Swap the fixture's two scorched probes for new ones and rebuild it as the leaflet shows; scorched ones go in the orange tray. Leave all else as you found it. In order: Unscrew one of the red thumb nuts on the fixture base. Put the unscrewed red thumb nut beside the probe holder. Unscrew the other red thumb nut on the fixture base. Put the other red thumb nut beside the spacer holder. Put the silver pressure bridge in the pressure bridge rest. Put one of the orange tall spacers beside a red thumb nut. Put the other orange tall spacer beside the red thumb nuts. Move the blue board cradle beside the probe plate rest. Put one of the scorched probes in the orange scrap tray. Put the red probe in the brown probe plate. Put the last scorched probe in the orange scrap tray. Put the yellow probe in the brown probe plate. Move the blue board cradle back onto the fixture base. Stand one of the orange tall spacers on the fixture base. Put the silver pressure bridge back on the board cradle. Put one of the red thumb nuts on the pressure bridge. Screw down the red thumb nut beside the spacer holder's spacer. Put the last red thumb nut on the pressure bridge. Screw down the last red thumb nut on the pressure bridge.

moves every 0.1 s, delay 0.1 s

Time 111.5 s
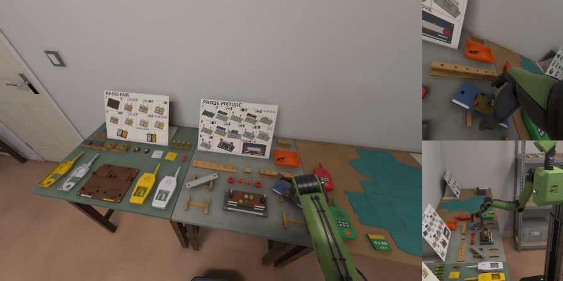C543 R593664340500600500569500573081t515498624i523592627m507596626r490540566e580630249

R499518500500497500500t500504500m500496500
R499512500500498500500t500504501
R500506500t501510501i500496500m500496500r500500498
Rt500508500i500494500m500492500r500500501
R500501500t500509500i500489500m500488500r500500501
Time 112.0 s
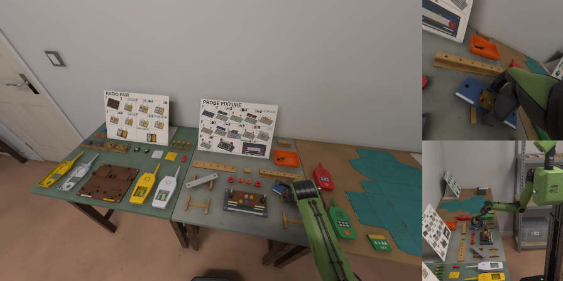C543 R593670340500600500566500575065t515508625i524588626m506588625r490540565e579630247

Rt500508499i500489500m500488500
Rt500500499i500500499m500499500
Rt500506499i500500499m500498499r500500498
Rt501513499i500497500m500496499r500500497
Rt501515499i500494500m500493498
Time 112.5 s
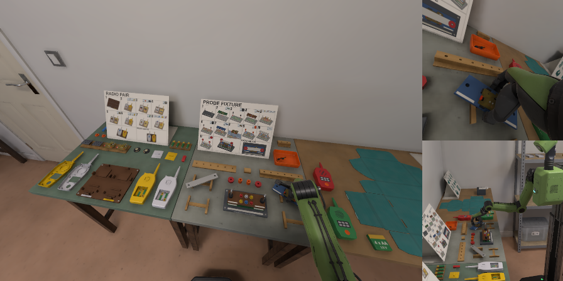C543 R593670340500600500566500575055t515513624i524582625m507582625r490540565e579631247

Rt501516498i499491500m500490498r500500497
Rm499489498r500500497
hold
R500499500t500516498r500500497
R500498500m500491498
R500497500r500501497
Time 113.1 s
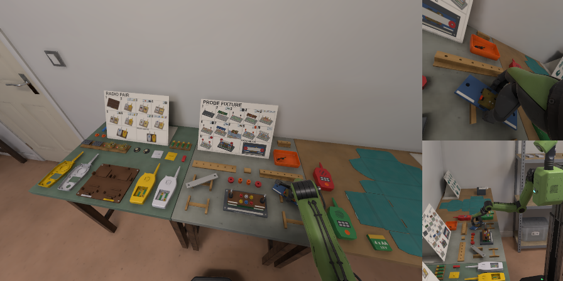C543 R593670340500600500566500575053t515513624i523581625m506581625r490540560e579630247

R499496500
R499495500500501500500
R500492500m500491499r500501498
R500485500500502500500
R499477500500504500500
